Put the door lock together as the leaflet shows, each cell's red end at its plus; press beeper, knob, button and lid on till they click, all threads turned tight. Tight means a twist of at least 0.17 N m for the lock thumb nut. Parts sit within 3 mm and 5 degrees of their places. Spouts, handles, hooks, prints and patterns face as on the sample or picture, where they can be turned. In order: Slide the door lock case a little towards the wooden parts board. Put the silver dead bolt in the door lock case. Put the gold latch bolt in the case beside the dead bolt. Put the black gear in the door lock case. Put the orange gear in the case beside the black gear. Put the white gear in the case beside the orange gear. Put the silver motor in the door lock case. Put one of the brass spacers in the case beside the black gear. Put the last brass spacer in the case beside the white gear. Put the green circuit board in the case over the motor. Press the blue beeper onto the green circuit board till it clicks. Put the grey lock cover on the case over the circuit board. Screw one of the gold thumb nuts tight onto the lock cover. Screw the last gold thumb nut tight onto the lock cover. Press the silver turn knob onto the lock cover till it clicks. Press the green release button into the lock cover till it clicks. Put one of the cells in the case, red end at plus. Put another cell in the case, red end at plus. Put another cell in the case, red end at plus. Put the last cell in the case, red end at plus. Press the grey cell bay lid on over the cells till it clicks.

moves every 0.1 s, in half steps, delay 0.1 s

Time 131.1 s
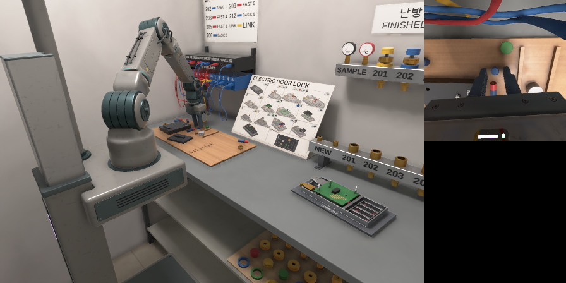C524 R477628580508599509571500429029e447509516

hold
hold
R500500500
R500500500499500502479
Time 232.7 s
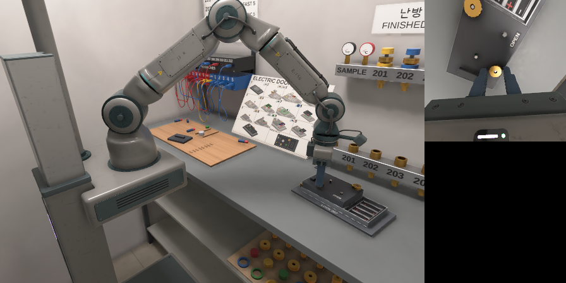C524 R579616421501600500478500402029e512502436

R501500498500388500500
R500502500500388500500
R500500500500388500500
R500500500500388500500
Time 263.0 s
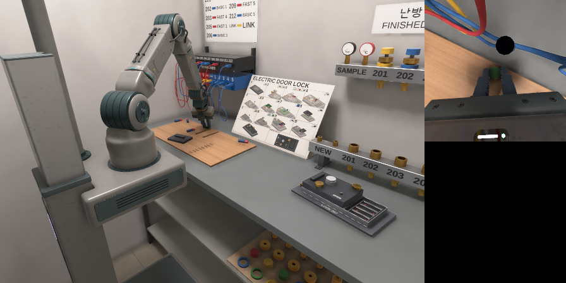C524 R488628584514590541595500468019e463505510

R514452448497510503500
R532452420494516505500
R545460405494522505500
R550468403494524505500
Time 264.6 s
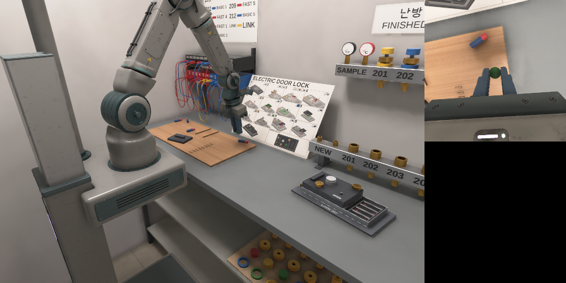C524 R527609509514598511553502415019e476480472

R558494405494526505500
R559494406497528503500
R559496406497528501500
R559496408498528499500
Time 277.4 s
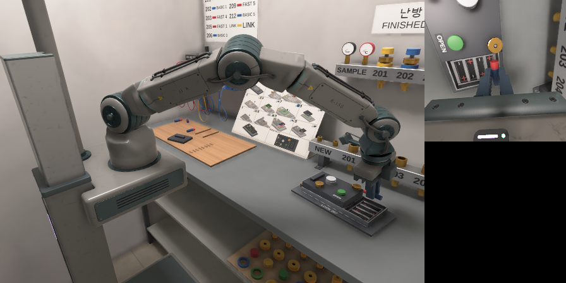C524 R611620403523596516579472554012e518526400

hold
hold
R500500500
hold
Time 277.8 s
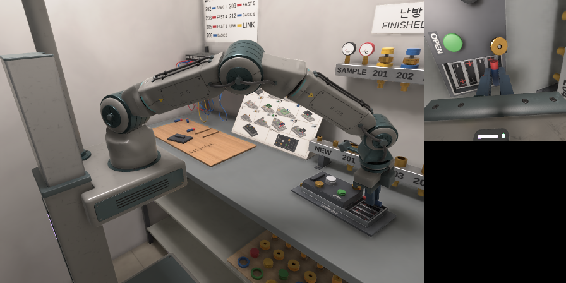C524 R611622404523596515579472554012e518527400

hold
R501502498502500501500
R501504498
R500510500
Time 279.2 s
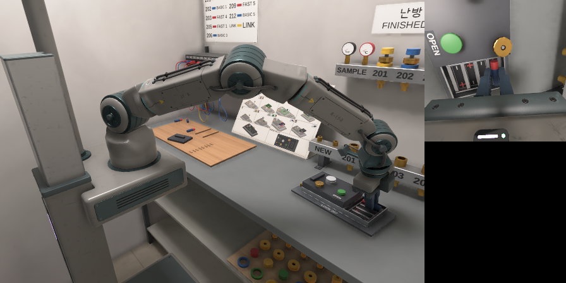C524 R611626403523596516579472554016e519529400

hold
R501498503496500507500
R502494501487500521500
R504490501480500529500
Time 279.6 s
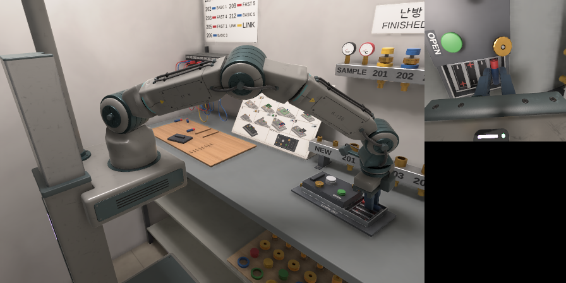C524 R611625403517598513581479555016e521531403

R502488501478500531500
R500488500482500524500
R500494500490500512500
R498498499497500503500
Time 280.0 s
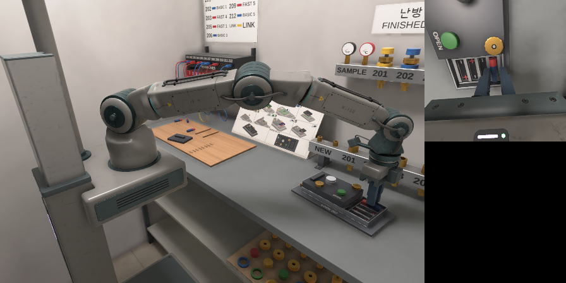C524 R611623404500600501583499556016e526539412

hold
hold
R500500500500500500484
R500500500
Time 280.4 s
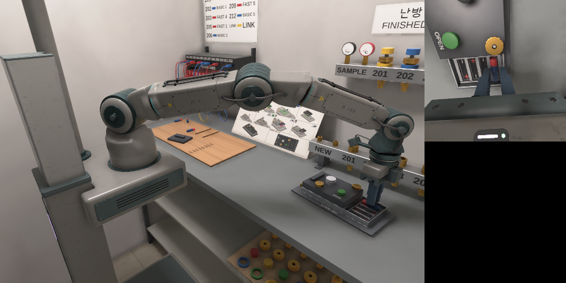C524 R611623403500600501583500556016e526540413

hold
hold
R500502500
R498506499
R498510499
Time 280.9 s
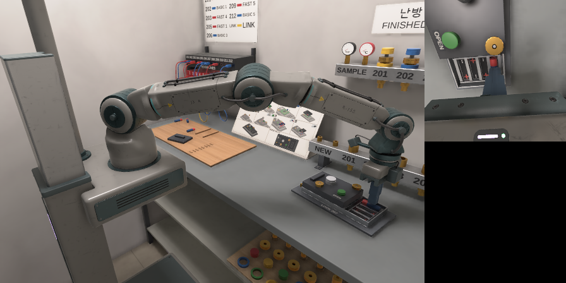C524 R611623403500600501583500556000e527541413

R496512499498500499500
R496514501
R497518501
R497522501
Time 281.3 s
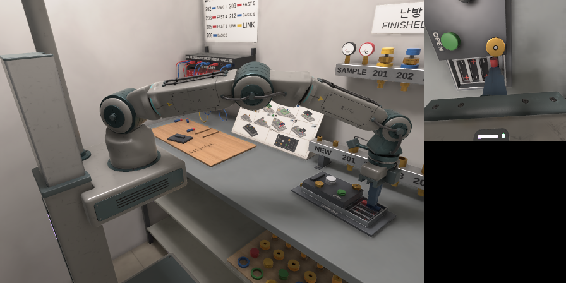C524 R610624403501600500583499556000e526540412

R497526501
R498528499
R498530499
R498534499
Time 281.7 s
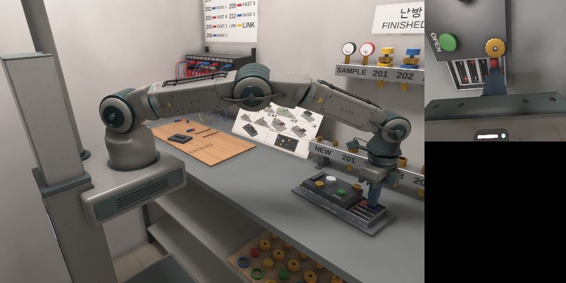C524 R611625403501600500583499556000e527541413

R497540501
R497544501
R497550501
R497554501
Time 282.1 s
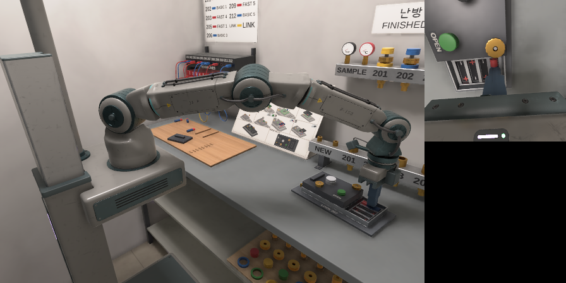C524 R611625403502600500583499556000e527541413

R504506499500500500500
hold
hold
hold
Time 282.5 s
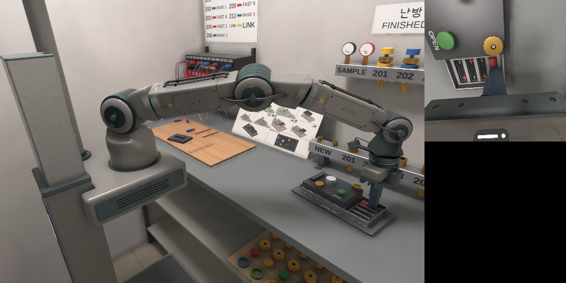C524 R611625403502600500583499556000e527541412

hold
hold
R500496500
R500488500
R500488500
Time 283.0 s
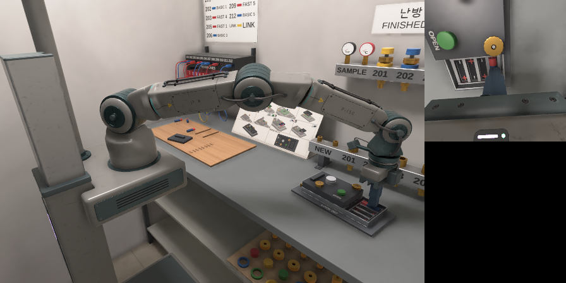C524 R611625403502600500583499556000e526541412

hold
hold
hold
R500476500500500500522
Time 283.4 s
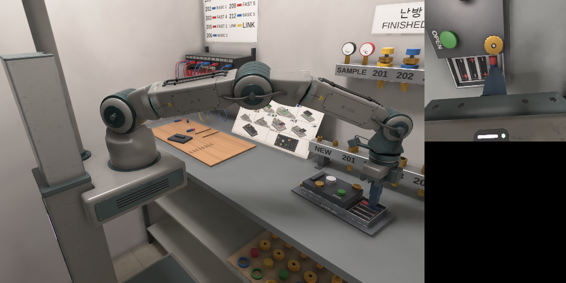C524 R611623403502600500583499556000e526539412

R496452505
R476440530500506500500
R450446559500514500500
R435458580500518500500
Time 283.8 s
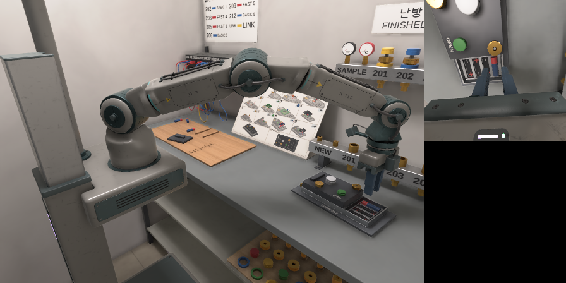C524 R607613409502600500585499552022e522525414

R426474586502518501500
R426486588502518501500
R425488590503518499500
R425490591503520499500
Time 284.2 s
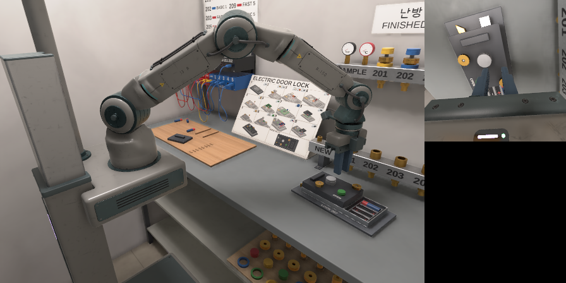C524 R592609428503600501591497540022e514506422

R425492590502520501500
R425494590502518501500
R425494590502518501500
R425494590502520501500
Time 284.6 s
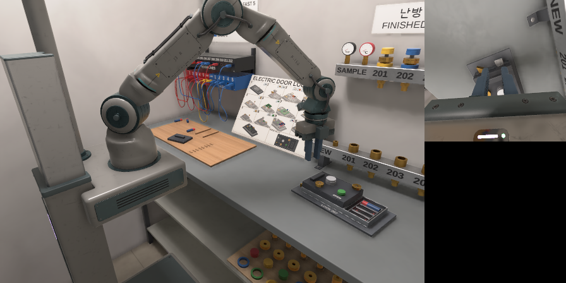C524 R576607447503600502596496527022e506494432

R427496590502520501500
R427496590502518501500
R425496590502518501500
R425498590502518501500
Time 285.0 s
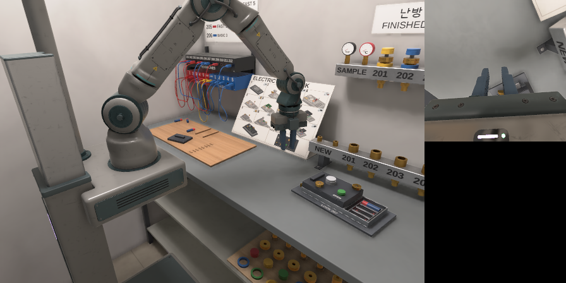C524 R561606466504600502599496513022e498487443

R427500590502520501500
R427500590500520500500
R427500590500518500500
R427500590503518499500
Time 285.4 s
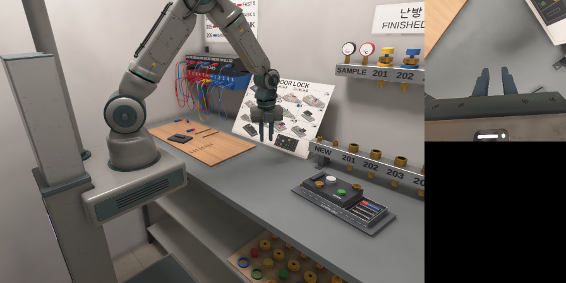C524 R545606486504600503600496499022e491483454

R428500588503520499500
R428500588502520501500
R427502590502518501500
R427502590502518501500
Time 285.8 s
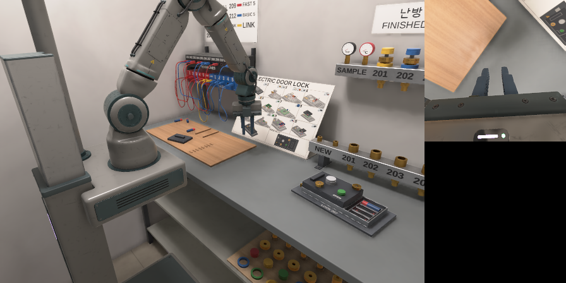C524 R530607505505600503599495485022e483481465

R427502590503518499500
R427502590503520499500
R427504590502520501500
R427504590502520501500
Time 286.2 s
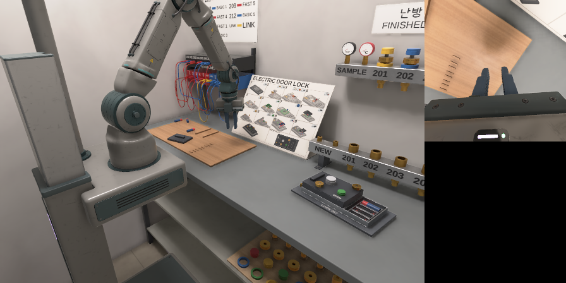C524 R514607524506600504596495471022e475482477

R428504588504518501500
R427504590504518499500
R430506589503518499500
R429506591503520499500
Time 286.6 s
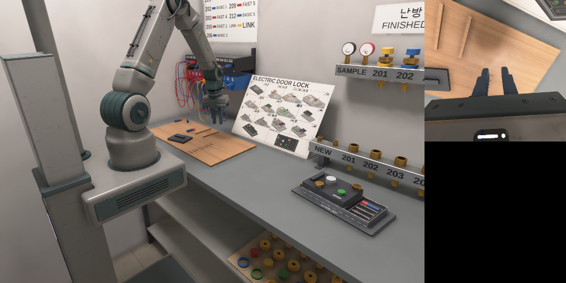C524 R499608543507600505591496458022e466485488

R427506590502520501500
R427506590504518501500
R429508591504518501500
R429510591503518499500
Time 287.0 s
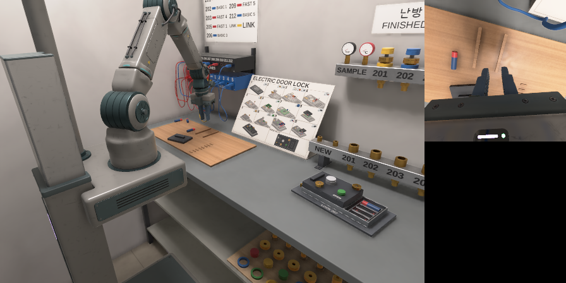C524 R484610562507600506584497446022e457491499

R427510590503520499500
R427510590504520499500
R429510591504518501500
R429512591504518501500
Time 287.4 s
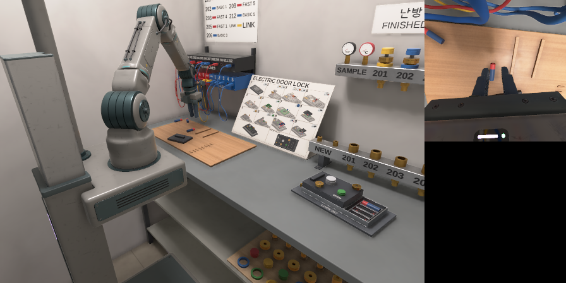C524 R469612582508599507576498435022e447500510

R429514591503518499500
R429516591503518499500
R429518591504518501500
R434522588504518501500
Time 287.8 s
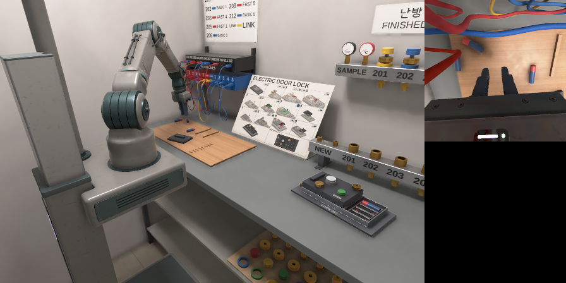C524 R455614598509599507567499426022e440510518

R438526581504516499500
R455528561504512499500
R475526538502508501500
R491514516
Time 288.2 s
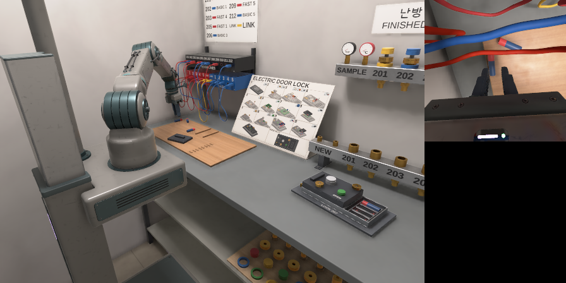C524 R444621614509599507559500419022e433532527

R498504506502500501500
R500498500
hold
hold
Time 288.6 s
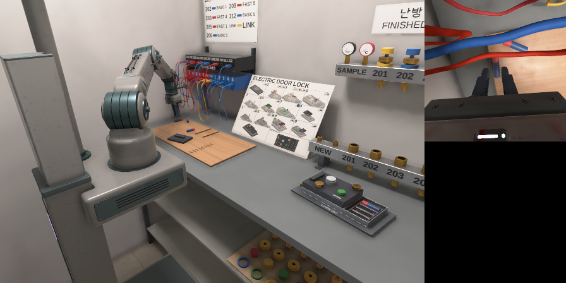C524 R443621614509599508559501419022e433532527

R503508499
R505516497
R507528498
R504532501
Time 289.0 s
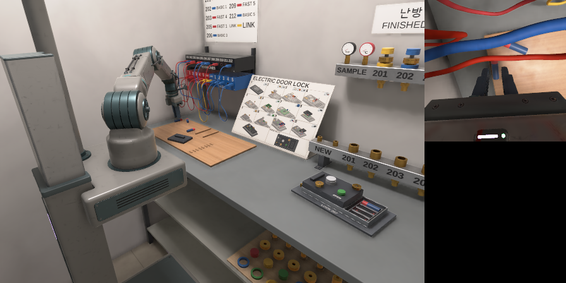C524 R444624614509599508559501419022e434534528

R501526503
R501516503
hold
R501502498
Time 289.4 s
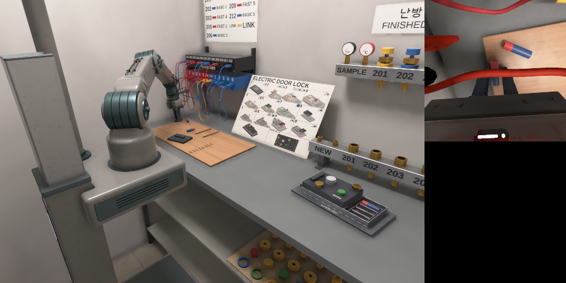C524 R445628615509599508559501419022e434537529

hold
hold
R500500500503500499488
hold
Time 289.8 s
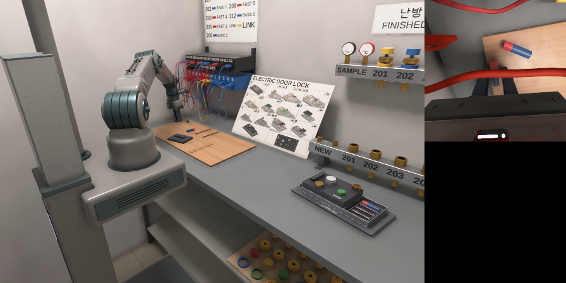C524 R445629615510599509559501419012e434536528

R500500500500500500500
hold
R501496498500502500497
R504482489
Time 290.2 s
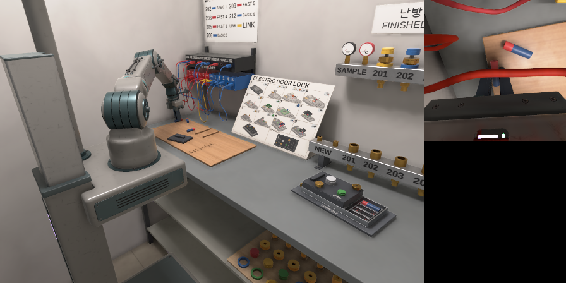C524 R445628615510599509558501419012e434536528

R512464476499504502497
R532456447499510504500
R552460422497516503500
R563466407497518503500
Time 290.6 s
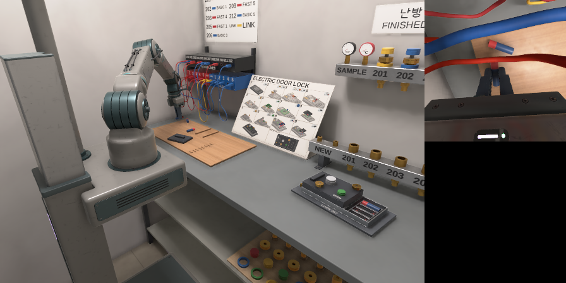C524 R449622607508599508554502416012e435526525

R566474404497520503500
R564480403496520505500
R566482404496520505500
R566482404496520505500e525444460
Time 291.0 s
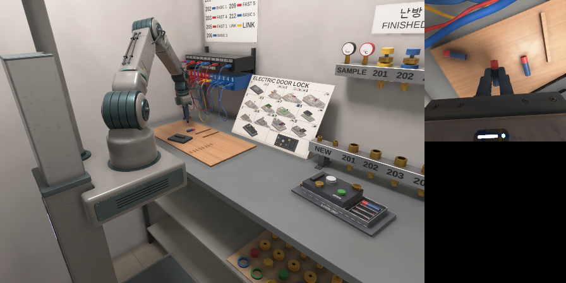C524 R462617587506600505542502409012e440508516

R566484404495520503500e525450460
R566486404495520503500e532454460
R566488404495518503500e534460460
R568488406497518503500
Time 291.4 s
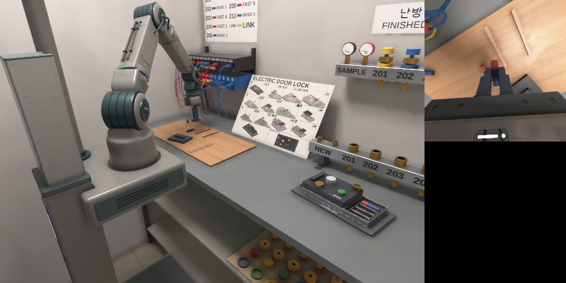C524 R478613564504600501527500404012e448494505

R566488406497520503500
R568488404495520503500
R566490404494520505500
R566492406494520505500
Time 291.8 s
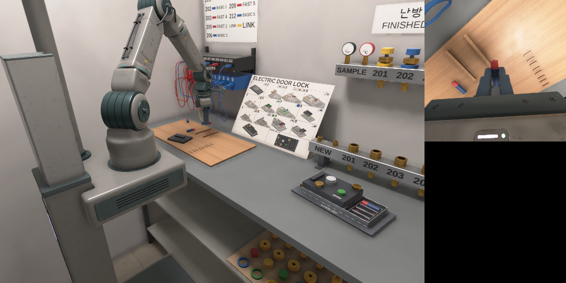C524 R492611544502600498513498401012e456488496

R566492406495520503500
R568490404496520501500
R568492404495520503500
R568492406495520503500
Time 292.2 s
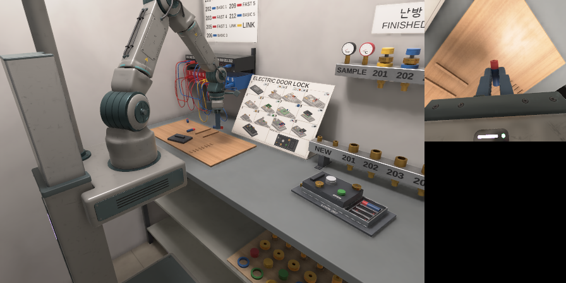C524 R507609524499600495498495400012e463484489

R566494406495520503500
R566494406496520501500
R568494404494520500500
R568494406494520500500
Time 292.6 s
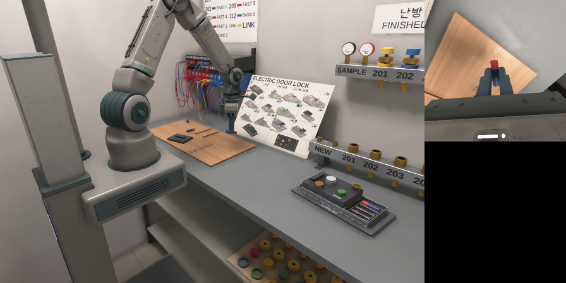C524 R521608504497600492483492402012e471483482

R568496406495518503500
R568496406495518503500
R568496404494520500500
R568496406494520500500
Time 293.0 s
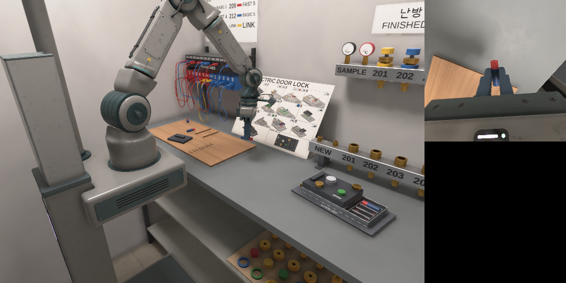C524 R535607483495599489470488405012e480484477

R568498406494520500500
R568498406494520500500
R568498404494520500500
R568498406494520500500
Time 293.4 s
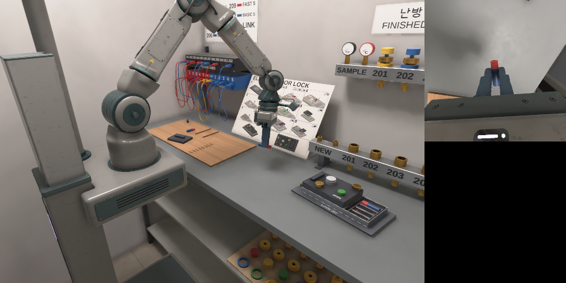C524 R549607463492599485457483411012e490489471

R568500404494518498500
R568500406494518498500
R568500406494520500500
R568502406494520500500
